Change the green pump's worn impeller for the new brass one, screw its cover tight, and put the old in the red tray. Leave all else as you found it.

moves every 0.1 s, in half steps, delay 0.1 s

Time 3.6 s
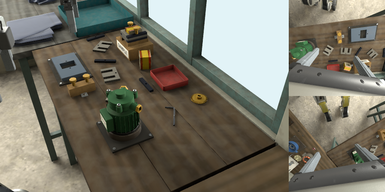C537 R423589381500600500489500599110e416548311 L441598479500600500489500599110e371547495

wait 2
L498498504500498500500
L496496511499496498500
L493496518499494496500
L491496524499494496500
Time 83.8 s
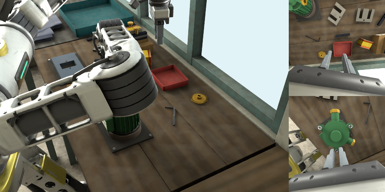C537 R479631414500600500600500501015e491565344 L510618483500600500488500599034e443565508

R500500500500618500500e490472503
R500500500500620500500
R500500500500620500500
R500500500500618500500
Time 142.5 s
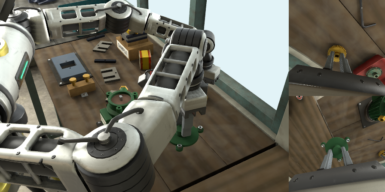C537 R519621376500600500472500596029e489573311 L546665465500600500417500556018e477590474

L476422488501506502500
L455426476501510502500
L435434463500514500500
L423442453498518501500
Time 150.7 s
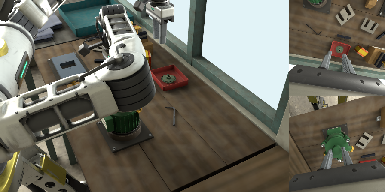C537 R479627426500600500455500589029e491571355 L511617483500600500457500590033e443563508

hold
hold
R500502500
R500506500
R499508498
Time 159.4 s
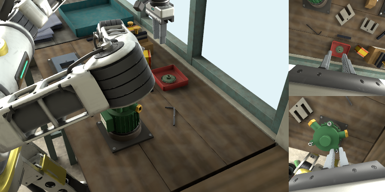C537 R479632414500600500589500455015e490562345 L511618483500600500457500590033e443563508

R500502500500380500500e506518498
R500500500500380500500
R500500500500380500500
R500500500500382500500
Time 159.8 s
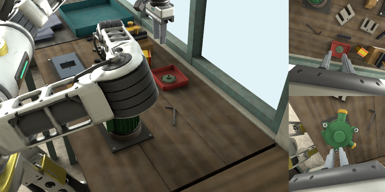C537 R479632414500600500591500542015e491566344 L511618483500600500457500590033e443563508

R500500500500382500500
R500500500500380500500
R500500500500380500500
R500500500500380500500e503514498
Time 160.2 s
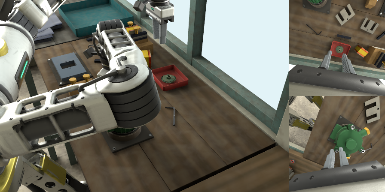C537 R479632414500600500525500597015e493571344 L511617483500600500457500590033e443563508

R500500500500398500485
R500500500500480500500
R500500500498568501500
R500502500500612500500
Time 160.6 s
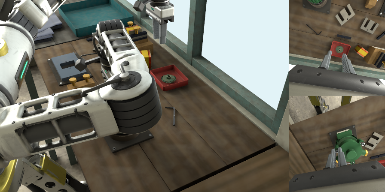C537 R479632414500600500467500594008e493573344 L511618484500600500457500590033e443563508

R500502500500620500500e496478501
R500502500500620500500
R500502500500618500500
R500502500500618500500
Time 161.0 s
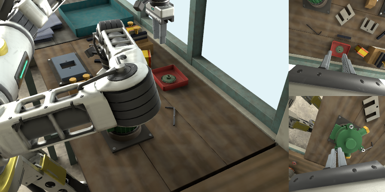C537 R479632414500600500550500587008e492569344 L511617483500600500457500590033e443563508

R500502500500620500500
R500502500500620500500e491474502
R500502500500620500500
R500502500500620500500
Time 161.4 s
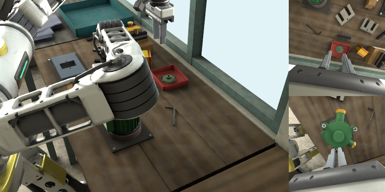C537 R479632414500600500599500516008e491565344 L511618483500600500457500590033e443563508

R500502500500618500500
R500502500500618500500
R500502500500620500500
R500502500500620500500e486468508
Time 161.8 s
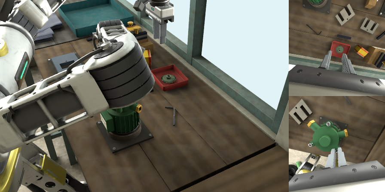C537 R478632414500600500575500433008e489560345 L511617483500600500457500590033e443563508

R500502500498620501500
R500502500498620501500
R500502500500618500500
R502502499499618498500
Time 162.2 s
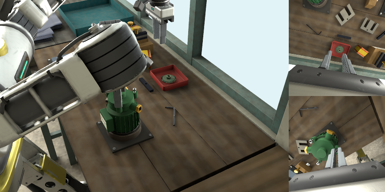C537 R478632414500600500494500400008e486554346 L511617483500600500457500590033e443563508

R502502499498620501500
R502502499500620500500
R502502499499610498500
R502502499499570498500
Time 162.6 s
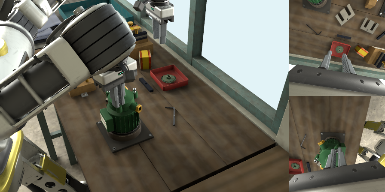C537 R478632414500600501419500442008e482547348 L511618483500600500457500590033e443563508

R502502499498526501500
hold
hold
R500502500500450500510
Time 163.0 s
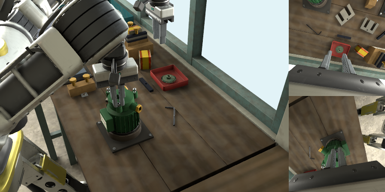C537 R478632414499600500405499470008e480545350 L511618483500600500457500590033e443563508

R500502500500400500507
R502502499502380499500
R500498500502378499500
R498498501500380500500
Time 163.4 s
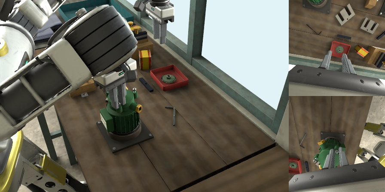C537 R479632414500600500437500422015e484550348 L511618483500600500457500590033e443563508

R500500500500382500500
R502500499500380500500e512524493
R500500500500380500500
R498500501500382500500
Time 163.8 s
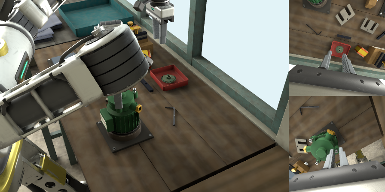C537 R479632414500600500521500402015e487556346 L511618483500600500457500590033e443563508

R500500500502382499500
R502500499502380499500
R500500500500380500500
R498502501500380500500
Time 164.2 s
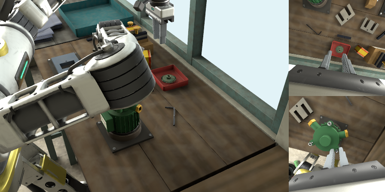C537 R479632414500600500589500455015e490562344 L511617483500600500457500590033e443563508

R501502502500380500500
R500500500500380500500e504516499
R500500500500382500500
R500500500500382500500
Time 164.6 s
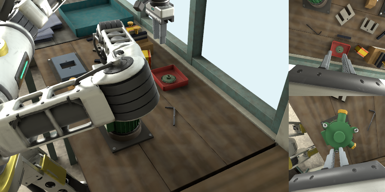C537 R479632414500600500591500542015e492567344 L511618483500600500457500590033e443563508

R500500500500380500500
R500500500500380500500
R500500500500380500500
R500500500500382500500
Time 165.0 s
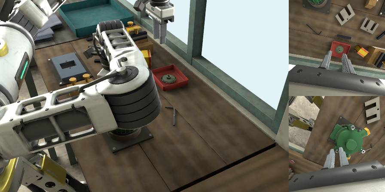C537 R478632414500600500525500597015e493572344 L511617483500600500457500590033e443563508

R500500500500398500485e501506502
R500500500500480500500
R500500500500568500500
R500500500500610500500
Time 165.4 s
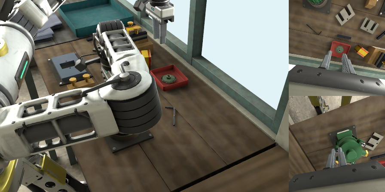C537 R478632414500600500467500594009e493573344 L511617483500600500457500590033e443563508

R500500500500618500500
R500500500500620500500
R500500500500620500500
R502500499500620500500e494476502
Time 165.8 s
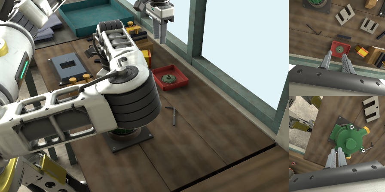C537 R478632414500600500549500587009e493570344 L511618483500600500457500590033e443563508

R502500499498620501500
R500500500498620501500
R500500500499620498500
R500500500499618498500
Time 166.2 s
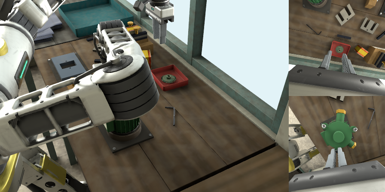C537 R479632414499600500599501516009e491566344 L511618483500600500457500590033e443563508

R500500500500618500500e490472503
R500500500500620500500
R500500500500620500500
R500500500500620500500
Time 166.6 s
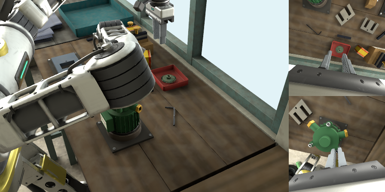C537 R479632414500600500574500433009e489560345 L511618483500600500457500590033e443563508

R500502500500618500500
R500502500500618500500
R500502500500620500500e481466512
R500502500498620501500
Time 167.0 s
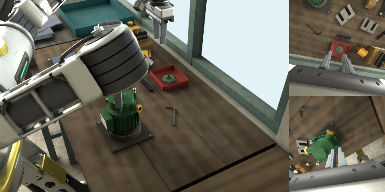C537 R479632414500600500495500400009e487555346 L511617483500600500457500590033e443563508

R500502500498620501500
R500502500500620500500
R500502500500610500500
R500502500500568500500
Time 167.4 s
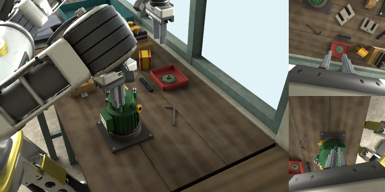C537 R479632414500600500419500442009e482548349 L511617483500600500457500590033e443563508

R500500500500526500500
hold
hold
R500500500500448500510
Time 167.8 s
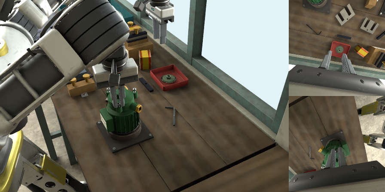C537 R479632414500600500405500470009e480545350 L511618483500600500457500590033e443563508

R500500500500400500506
R502500499500382500500
R500500500500382500500
R500500500500380500500
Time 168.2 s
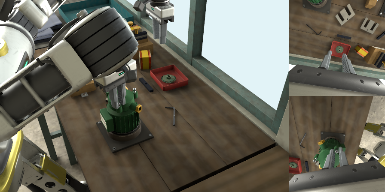C537 R479632414500600500437500422015e484550347 L511617483500600500457500590033e443563508

R500500500500380500500
R500500500502382499500
R501500502502382499500
R500500500500380500500e510524497
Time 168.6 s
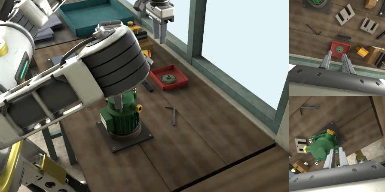C537 R478632414500600500521500402015e488557345 L511617483500600500457500590033e443563508

R500500500500380500500
R500500500500380500500
R500500500500380500500
R500500500500382500500
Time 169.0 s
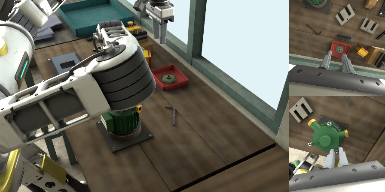C537 R479632414500600500589500455015e490563344 L511617483500600500457500590033e443563508

R500500500500382500500
R500500500500380500500e504516499
R500500500500380500500
R500500500500380500500
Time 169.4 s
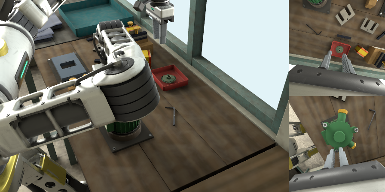C537 R479632414500600500591500541015e492568344 L511618483500600500457500590033e443563508

R500500500500380500500
R500500500500382500500
R500500500500382500500
R500500500500380500500e501508502
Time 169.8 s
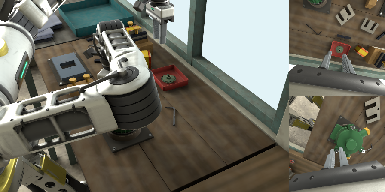C537 R479632414500600500525500597015e493572344 L511617483500600500457500590033e443563508

R500500500500396500485
R500500500500480500500
R500500500500568500500
R500502500500612500500
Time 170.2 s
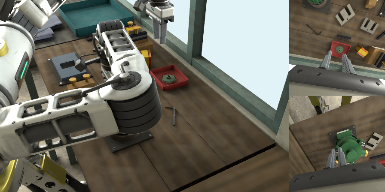C537 R479632414500600500467500594009e493573344 L511618483500600500457500590033e443563508

R500502500500620500500
R500502500500620500500
R500502500500620500500
R500502500500620500500e494478502
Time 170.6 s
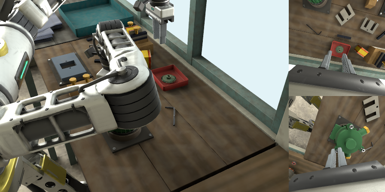C537 R479632414500600500550500587009e493571344 L511617483500600500457500590033e443563508

R500502500500618500500
R500502500500618500500
R500502500500620500500
R500502500500620500500
